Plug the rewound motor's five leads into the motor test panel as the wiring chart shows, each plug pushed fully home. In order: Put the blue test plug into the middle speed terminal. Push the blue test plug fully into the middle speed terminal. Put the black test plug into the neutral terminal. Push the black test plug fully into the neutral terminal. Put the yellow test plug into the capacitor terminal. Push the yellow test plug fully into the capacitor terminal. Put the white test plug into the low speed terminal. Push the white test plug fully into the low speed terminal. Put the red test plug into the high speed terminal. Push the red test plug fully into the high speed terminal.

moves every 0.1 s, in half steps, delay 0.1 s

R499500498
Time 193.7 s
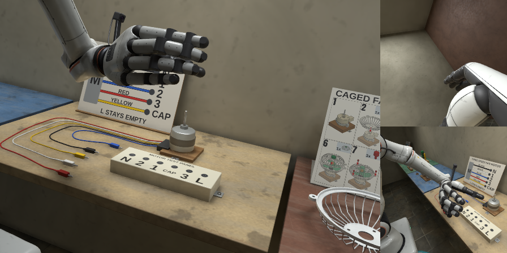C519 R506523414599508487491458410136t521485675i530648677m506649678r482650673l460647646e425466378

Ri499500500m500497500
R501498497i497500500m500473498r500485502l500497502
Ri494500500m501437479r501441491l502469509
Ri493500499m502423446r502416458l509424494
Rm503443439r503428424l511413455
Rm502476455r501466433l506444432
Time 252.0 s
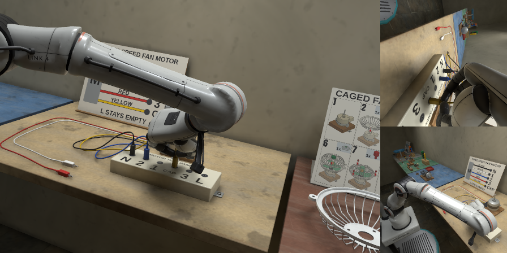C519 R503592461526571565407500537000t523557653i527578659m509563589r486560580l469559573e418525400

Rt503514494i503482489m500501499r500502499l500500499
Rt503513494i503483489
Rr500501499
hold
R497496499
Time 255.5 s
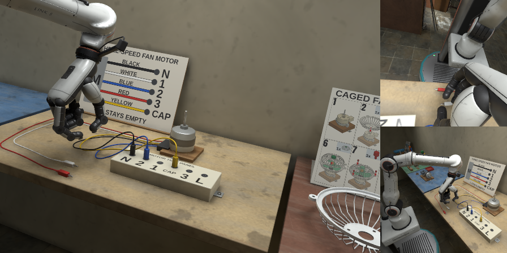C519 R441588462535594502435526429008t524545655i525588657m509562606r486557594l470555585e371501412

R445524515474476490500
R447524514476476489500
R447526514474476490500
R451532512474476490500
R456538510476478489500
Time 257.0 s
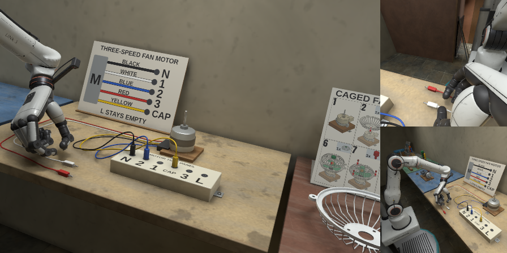C519 R427605464553584485467504406008t524545655i525588657m509562606r486557594l470555585e367504423

R519528489
R512524493500498500500
R503520497
R499510498
hold
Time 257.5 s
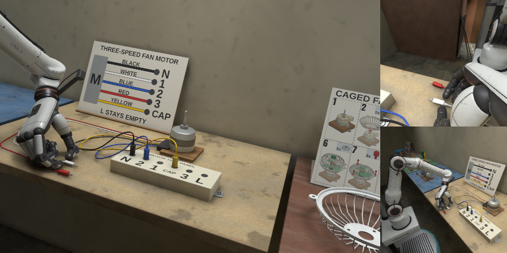C519 R430610463552584485468503405008t524545655i525588657m509562606r486557593l470555585e368505425

hold
hold
Rt500505500i500495500
hold
Ri500495500
Rt500503500i501495500
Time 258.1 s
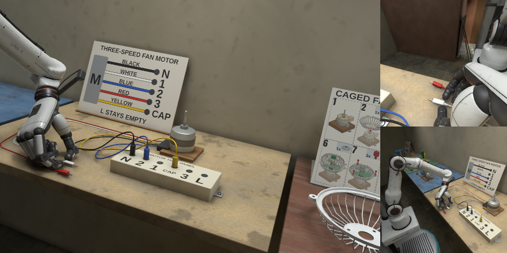C519 R430611463552584485468503405002t524550655i525584657m509562606r486557593l470555585e368505425

Ri501495500
Rt500503500i501495500
Rt500503498i500496498m500500499
Rt501511494i501489494m500500496r500501497l500501497
Rt502518491i503483490m500499495r500500496l501500496
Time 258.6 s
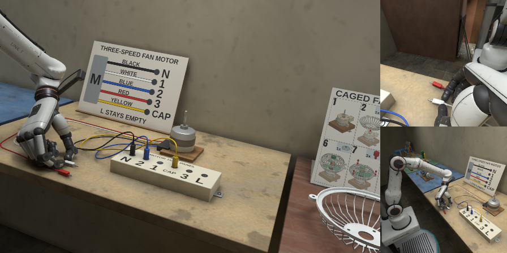C519 R430611463552584485468503405000t524551655i526580657m509562605r486557593l470555584e368505425

Rt503519490i504481489m500500495r500500496l501501496
R500494500502500499500m500500495r500500496l501501496
R500482500504504500500m500500495r500500496
R502466499511510504500m500500496r500501496l500501497
R506452498520516507500t502515493i503485492m500500496r500501496l500501497
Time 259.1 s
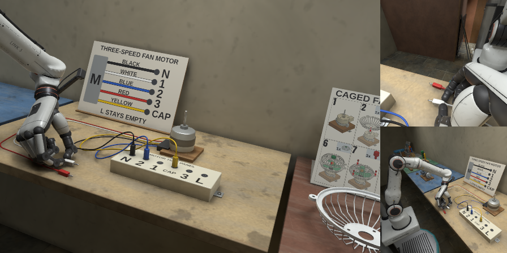C519 R430608463551585486466505406000t524552654i526580657m509562597r486558587l470557578e368503422

R512444497526520510500t501511495i502489494m500500496r500501496l500501497
R514444496527520512500t501509496i502490495m500500496r499501496l500501497
R516444497527520512500t501511495i502489494m500500496r499501496l500501497
R518444497527522512500t502513494i503487493m500501497l500501497
R520446496528522514500t502515493i503485492m500502498r500502498
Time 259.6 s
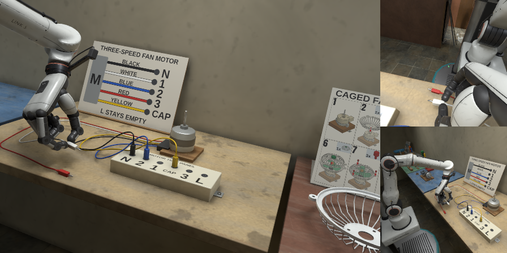C519 R433594464540592499448522418000t524552654i526580657m509562591r486559581l469559574e367500411

R523448497527522512500t502517492i503483491
R529450496527522512500t503519491i503482489m500501499r500502499
R535456496527520512500
R543464494529520512500
R546470496529520512500
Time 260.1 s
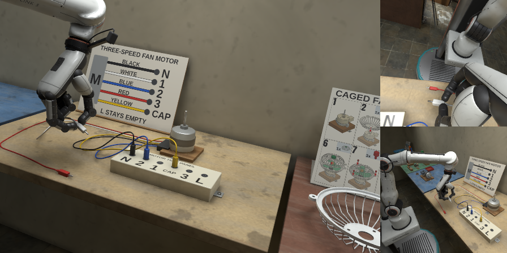C519 R440581464530594517429533438000t524552654i526580657m509564589r486561580l469559572e369500406

R551474493527522512500
R551478493527522512500
R552482495528520510500
R554486494528520510500
R556490493529520512500
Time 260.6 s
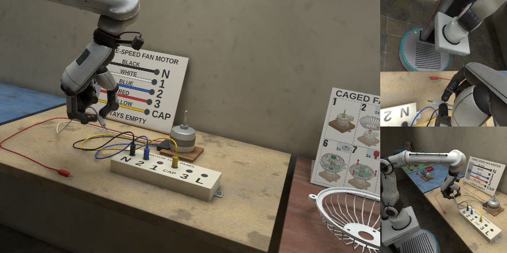C519 R454574464523591535414536464000t524553654i526580657m509564589r486561580l469559572e377501406

R556492493529522512500
R556492493529522512500
R554494494528522510500
R554498494528522510500
R552500495530522509500
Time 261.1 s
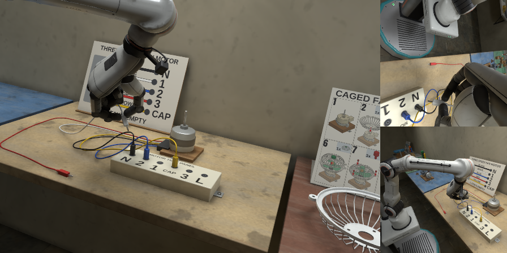C519 R469572464522582553405530492000t524553654i526580657m509564589r486561580l469559572e389505404

R554502494531522511500
R554502494529522512500
R553506497528520510500
R553512497530522509500
R546522496530522509500
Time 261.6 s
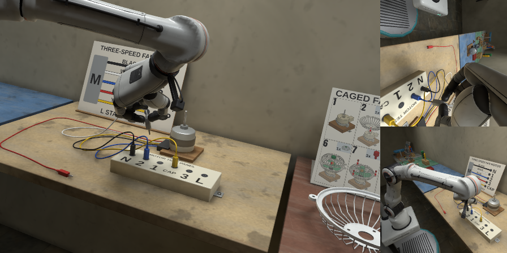C519 R485572464525568568403517518000t524553654i526580657m509564589r486561580l469559572e401511400

R537532495529522512500
R527544497526522510500
R513552499523518508500
R500550500515512504500
R496544500507506501500
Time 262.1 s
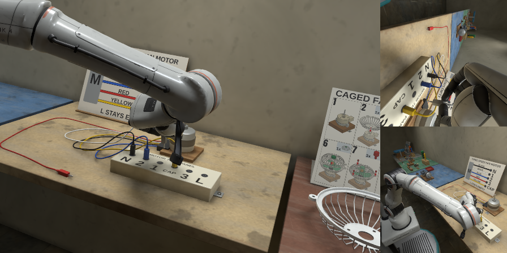C519 R494582464532554578407501538000t524553654i526580657m509564589r486561580l469559572e406514397

R496532500
Rt503517492i503483490
Rt503514493i503486492
R496498502t502510495i502489494m500501499r499501498l500501499
Rt503508496i502491495r499501499
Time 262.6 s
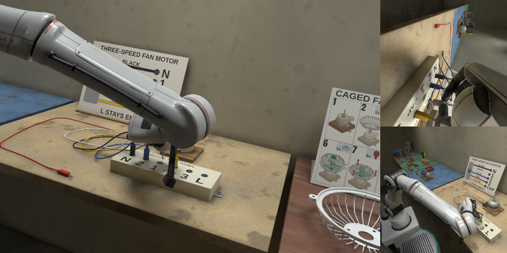C519 R494587464533553578408500539000t524552654i526580657m509564589r486561580l469559572e407515397

Rt502508496
Rm500500501l501499501
R498500501
hold
hold
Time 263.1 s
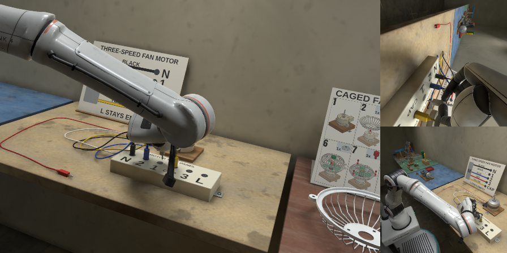C519 R494588464533553578408500539000t525552654i526580657m509565589r485562579l469560572e407515397

hold
R496502502
R494506502
R493508503
R492508501501500502500
R494508501
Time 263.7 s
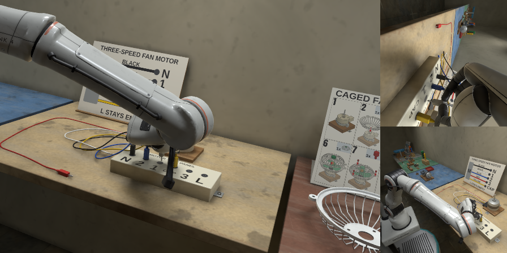C519 R493589464533553578408500539000t525552654i526580657m509565589r485562579l469559572e407515397

R496508502
R499508503
R499508503
Rt501511495i502489494m500499500
Rt501513494i502488493
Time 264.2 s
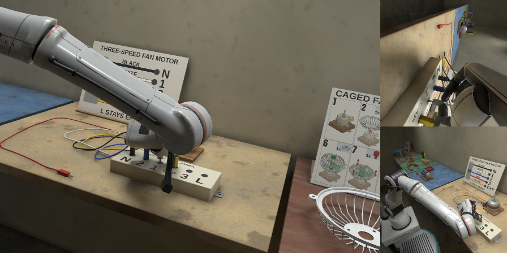C519 R492591464532553578408499539000t524552654i526579657m509565589r485562579l469559572e408515397

R499504503t502515493i503486492
Rt502517492i503484491
R499506503t503519490i504482489
R500510504
R501516506
R501516506
hold
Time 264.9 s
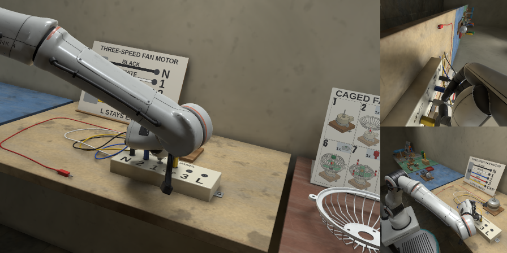C519 R493592465532553579408498539000t524552654i526579657m509564589r485562579l469559572e409516397

hold
R501514506
R501518508
hold
hold
Rt503519491
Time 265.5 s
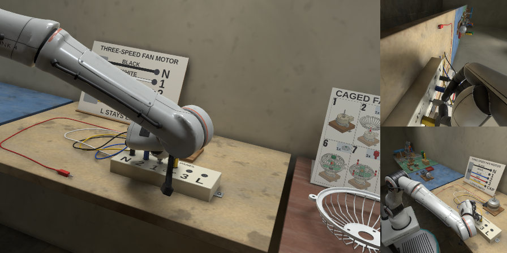C519 R493592465532553579408497539000t524552654i526579657m509564589r485562579l469559572e409516397

R499514509t503514493i503487492m500499503r500499502l501499502
Rt501504498i501497497m500498510r500498504l501499505
Rt500497500i499505500m499499510r501497512l501497509
Rt500495501i499507501m499499508r500498507l501498507
R499512507497502497500t501495501i499508501r500499504
R501502506487502501500t501496501i499508502m500500503r500500503l500500502
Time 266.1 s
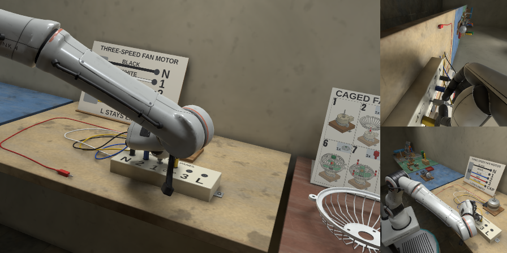C519 R493592465531553579408497539001t524549654i526582655m509562599r486558589l469556581e409516397

R503490507476500506500m500500503l500500502
R503480507471500508500i499507503m500500503r500500503l500500502
R503476507473502507500m500500503r500499502l501500502
R502484504484502503500m500500503r500499502
Rt499500500i499502501l501499501
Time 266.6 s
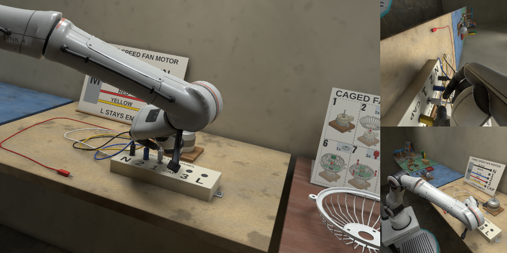C519 R494590465527570566408500539008t526546655i525589657m509561604r486558593l469556583e409517400

R498494501t498500500i499500500l500499501
R498496501500502500500
Ri499499500
Rt499501500i500498500
Rt500502500i500497500
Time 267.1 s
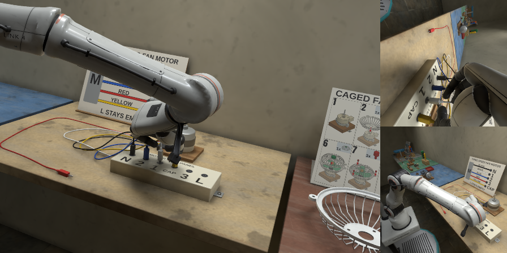C519 R494590465528571565408500539008t524546655i525589658m509561605r486557594l469555585e409516400

Rt500504500i501494499
Ri501494499
Rt500503500i501494499
Rt500503500i501494500
Rt500503500i501495500
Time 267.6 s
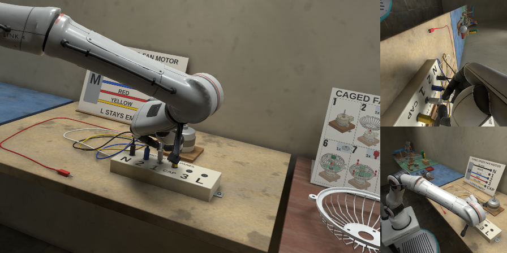C519 R494589465528571565408500539001t524550655i526583657m509561605r486557594l469555585e409516400

Rt500503500i500494500
Rt500504500i500494500
Rt500504499i500494499
Rt500505499i500499499
Rt500504498i501494497m500501500
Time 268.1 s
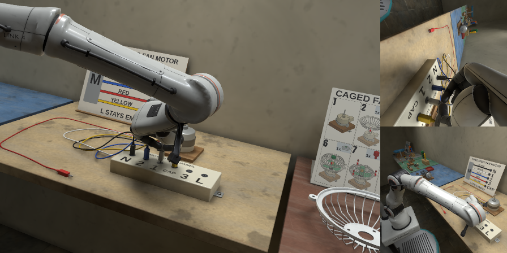C519 R494589465528571565408500540000t524553655i526577658m509561605r486557594l469555585e409516400

Rt502511494i503487493m500500496r500501496l501501497
R498498501t503517490i504480488r500500496l501501496
Rt503519489i504480487m500500495r500500496
R500500500t502519490m500500495r500500496l501501496
R500506500r500500496
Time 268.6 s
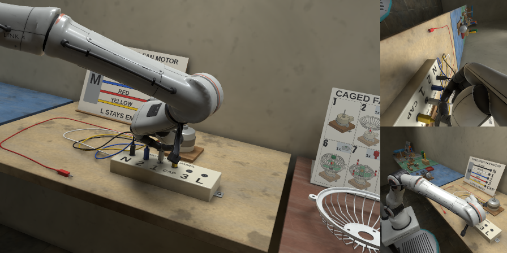C519 R494589465528571565408500540000t525555654i526577658m509561600r486557589l470556581e409516400

R501512502m500500496r500501496l501501497
R500518500m500500496r500501496l500501497
R502522499
R502528499m500500496r499501496l500501497
R502532499i505479486m500501496r499501496l500501497
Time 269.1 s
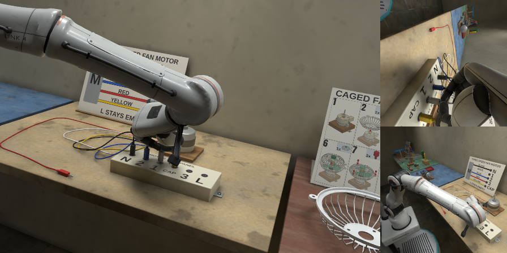C519 R494591465528570565408500540000t524557653i526578659m509562594r486558584l470558576e410517401

R500532500
R499536498m500501497r500502498l500501498
hold
R502532499
R502522499498498501500
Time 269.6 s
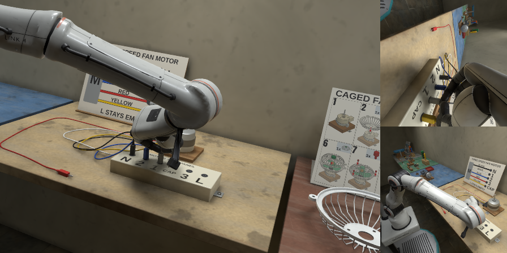C519 R494592465528570565408500540000t523557652i526578659m509563589r486560580l469560572e410517400

R500512500
R500502500
R498496501
R498494501
hold
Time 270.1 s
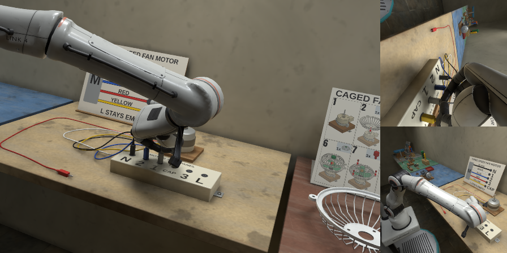C519 R494592465528571565408500539000t524557653i526578659m509563589r486560580l469560572e409517401

hold
hold
R497496497t503516492m500501500r499501499
Rt502510495i503486490m500500503r500499502l501499502
R496496495t501498499i501499495m500499506r500499505l501498504
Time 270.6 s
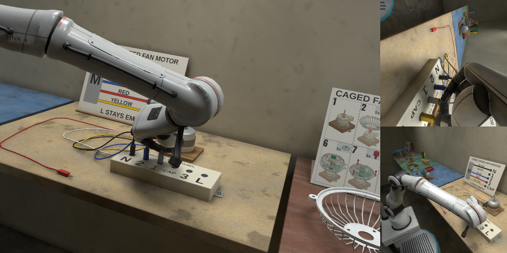C519 R494591465528571565408500539000t524557653i526577659m509563589r486561579l469560572e409517400

R494494492t500489502i499509498m500498513r500499509l501497510
R488490477498498501500t500488502i499511498m500499508r500498507l501498506
R480488463495496498500t499489502i498511501m500500505r500499504l500499503
R473488462487488495500t500496500i500504500m499500503r500500503l500500502
R466484467477480492500r500500503
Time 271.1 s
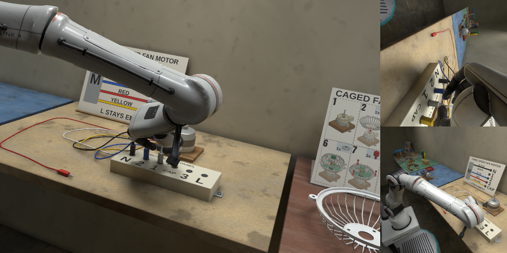C519 R491589459527572564407503537009t524545655i525589656m509561600r486558589l469557580e406514399

R460484478472476490500t500501500i500499500m500500503l500500502
R455482487471474488500m500501503r500500503l500500502
R451484493472474490500r500499502
R449484498470476491500i500499500r500499502l501499501
R448484501470476491500l501499501
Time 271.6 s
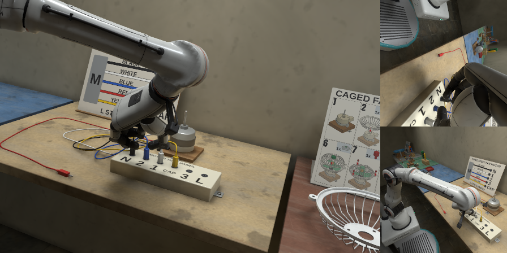C519 R480586453523583551403519513008t524545655i525589657m509562605r486558593l469556584e396508402

R449484502472474490500m500500501
R449486502472474490500
R448488505470476491500
R446492506471476493500
R448496505473476492500
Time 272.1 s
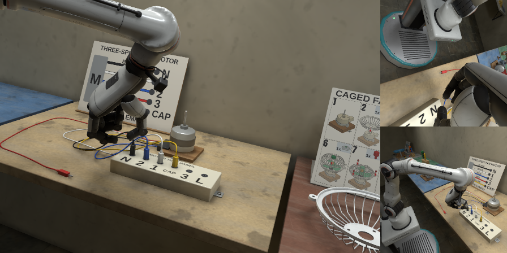C519 R466583453523591533406529484008t524546655i525588657m509561605r486557594l470555584e385504405

R447498503472474490500
R447502503472476490500
R445506504472476490500
R447508503472476490500
R447512503472476490500
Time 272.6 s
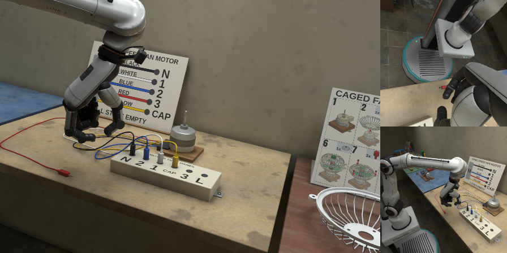C519 R452584453527595516416531455008t524546655i525588657m509561605r486557594l470555584e374500406

R449516502472476490500
R451518502472476490500
R451520503473476492500
R451522503475476491500
R452524501474476490500
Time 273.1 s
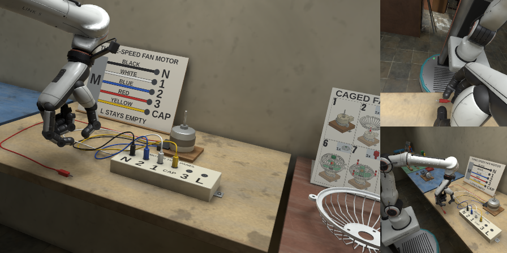C519 R439589452535594499433524430008t524545655i525588657m509561605r486557594l470555584e367499407

R454524500474476490500
R455528502472478490500
R460532502474478490500
R464536502475478491500
R478538499480482493500
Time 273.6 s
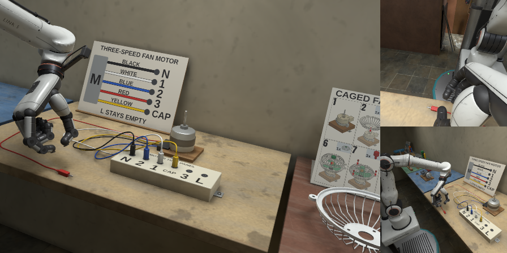C519 R428596452547587485453511412008t524546655i525588657m509561605r486557594l470555584e364500411

R490538498485486496500
R497524499
R500506500498498501500
hold
R499498498
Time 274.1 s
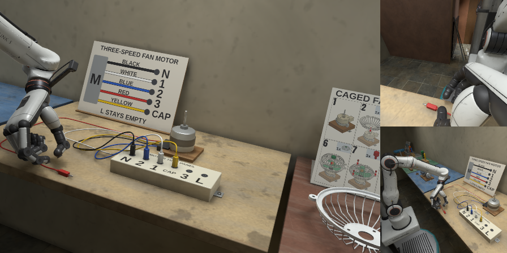C519 R426602452551584481461503408008t524546655i525588657m509561605r486557594l470555584e364501415

hold
hold
R501500497
R503500497
hold
hold
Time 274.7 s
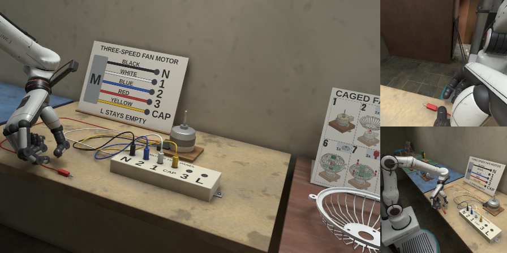C519 R427602451551584481461503408008t524546655i525588657m509561605r486557594l470555584e364501414

hold
R512512497500502500500
R524524494500504500500
R525528493500504500500
R520528496
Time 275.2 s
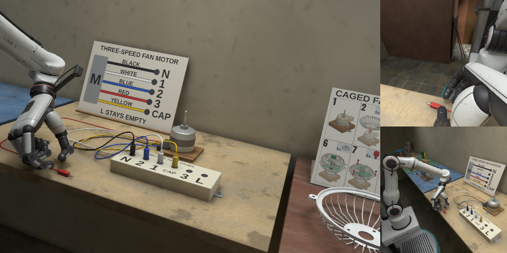C519 R430607451551584480459503409008t524546655i525588657m509561605r486557594l470555584e367502417

R510526498502502499500
R501520497
R499508498
hold
hold
R500504500500500500500t500505500i500496501
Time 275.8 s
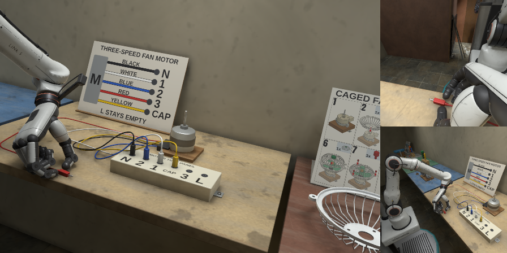C519 R432611450551584480458504409008t524546655i525587656m509561605r486557594l470555584e368502419

hold
hold
Rt500503500i500496501
Ri500496501
Rt500503500i500496501
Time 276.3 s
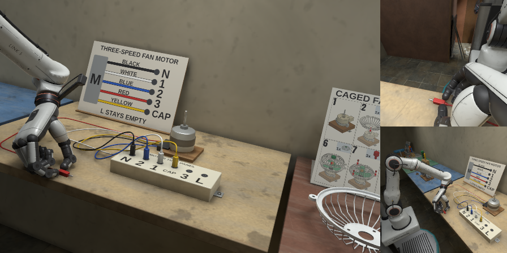C519 R431611450551584479458503409000t525551655i526583657m509561605r486557594l470555584e369503420

Rt500503500i500499500
Rt501505497i501494497m500500498r500500498l500500499
Rt501512493i502487493m500500495r500500496l501500496
Rt502517490i503482490r500500496
R500496500m500500495r500500496l501501496
R500482500503502501500m500500495r500500496l501501496
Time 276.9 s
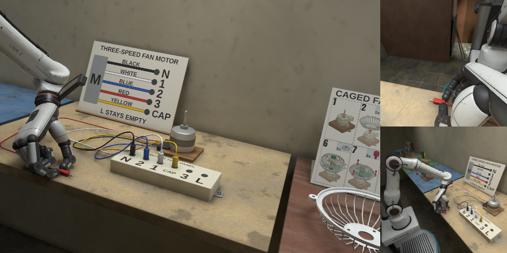C519 R432611450551584480458503409000t525553654i526581656m509562600r486557589l470556580e368503420

R504466498511506504500t502515492i503484492r500500496
R507450497518510507500t501511495i502488495m500500496r500501496l500501497
R512442497522516510500t500506497i501492497m500500496r500501496l500501497
R519436498525518513500m500500496r500501496l500501497
R525436498526518515500t501508496i502491495m500500496r499501496l500501497
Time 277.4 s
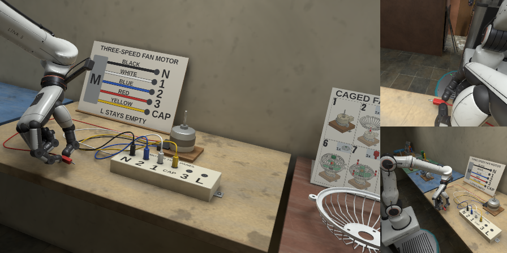C519 R434598451542590489448514416000t524553654i526581656m509562593r486558583l470558575e366500410

R527436497527518512500t501511495i502489494m500501497l500501497
R534438498527520512500t502513494i503488493m500501497r499502498l500501498
R540444498527520512500t502515493i503486492m500502498l500501499
R549454498527518512500t502516492i503484491r500502499
R556462498527518512500t502517491i502483490r500502499
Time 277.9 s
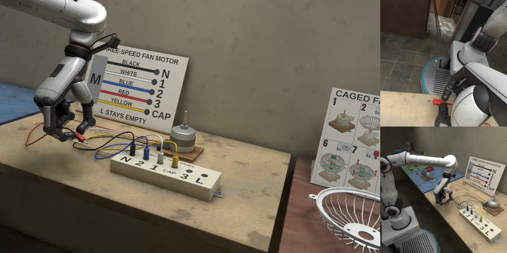C519 R443582452529595508431526433000t524553654i526581656m509564589r486560580l469559572e368499405

R560470498527520512500t503518491i503482490
R565476498527520512500
R567480499527518512500
R569484499527518512500
R566488498529518512500
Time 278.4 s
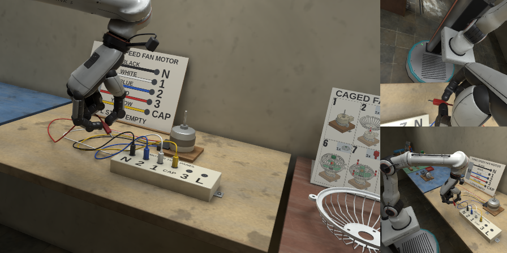C519 R460575453519594527416530455000t524553654i526581656m509564589r486561580l469559572e382503408

R566490498529518512500
R567494499529518512500
R569496499529518512500
R566498498529520512500
R567498499528520510500
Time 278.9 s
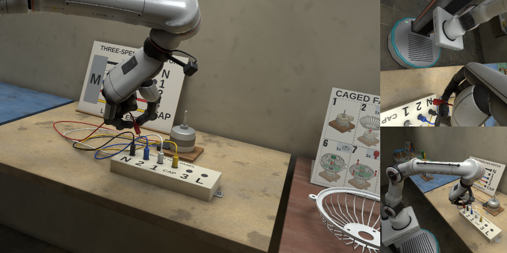C519 R479573454514586548406527479000t524553654i526581656m509564589r486561580l469559572e401512407

R567500499528518510500
R567500499529520512500
R567504499529520512500
R565506498529520512500
R565510498531520511500
